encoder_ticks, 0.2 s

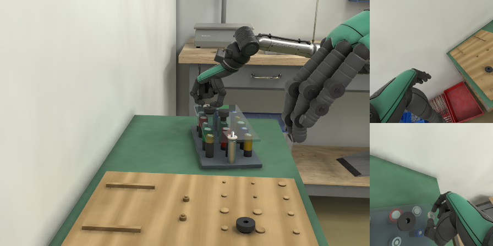R joints 54 79 -33 104 53 -78 55, 550 -473 889, 0 -1 -100, 82 -58 0, 7, tips 18 32 106, 18 65 107, 7 44 67, -10 41 60, -21 40 54. L joints 108 79 -52 122 88 -99 41, 441 295 1094, 0 1 -100, -100 1 0, 96, tips 15 12 123, 21 -106 124, 4 -106 125, -13 -107 122, -28 -104 102. Torso joints 161. Base. Camera 603 702 1227, 1 -95 -31, -100 -1 1
2667,2950,1667,3228,2656,1158,2677,7,18,32,106,18,65,107,7,44,67,-10,41,60,-21,40,54,3278,2942,1456,3441,3052,926,2515,96,15,12,123,21,-106,124,4,-106,125,-13,-107,122,-28,-104,102,161,0,0,2048

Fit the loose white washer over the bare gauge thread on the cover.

2678,2947,1674,3227,2660,1143,2669,3,18,35,105,18,63,107,7,44,65,-10,42,58,-21,41,52,3278,2943,1457,3441,3052,926,2515,96,15,12,123,21,-106,124,4,-106,125,-13,-107,122,-28,-104,102,161,0,0,2048
